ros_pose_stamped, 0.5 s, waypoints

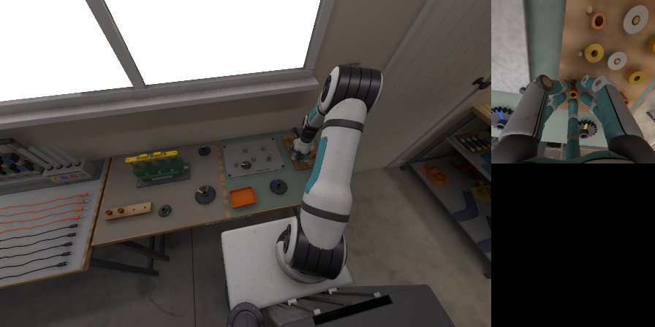R 536 -237 27, 0 0 -100, -69 -72 0, 24, tips 0 -20 146, 20 -6 147, 12 16 146, -12 16 146, -19 -6 146. Base. Head -12 56. Camera 12 170 854, 55 -12 -83, -21 -98 0
pose: {position: {x: 0.5363, y: -0.2368, z: 0.0267}, orientation: {x: 0.927, y: -0.374, z: -0.001, w: 0.000}}
gripper: {position: 0.0243}
thumb: {thumb_x: 0.0000, thumb_y: -0.0202, thumb_z: 0.1465}
index: {index_x: 0.0196, index_y: -0.0063, index_z: 0.1465}
middle: {middle_x: 0.0119, middle_y: 0.0164, middle_z: 0.1463}
ring: {ring_x: -0.0118, ring_y: 0.0162, ring_z: 0.1462}
little: {little_x: -0.0192, little_y: -0.0064, little_z: 0.1463}
base: {forward: 0.0000, left: 0.0000, turn_left: 0.000}
head: {pan: -0.208, tilt: 0.978}

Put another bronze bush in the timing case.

pose: {position: {x: 0.5362, y: -0.2368, z: 0.0253}, orientation: {x: 0.927, y: -0.374, z: 0.000, w: 0.000}}
gripper: {position: 0.0160}
thumb: {thumb_x: 0.0000, thumb_y: -0.0151, thumb_z: 0.1464}
index: {index_x: 0.0145, index_y: -0.0053, index_z: 0.1465}
middle: {middle_x: 0.0089, middle_y: 0.0124, middle_z: 0.1463}
ring: {ring_x: -0.0098, ring_y: 0.0132, ring_z: 0.1462}
little: {little_x: -0.0152, little_y: -0.0054, little_z: 0.1463}
head: {pan: -0.210, tilt: 0.978}
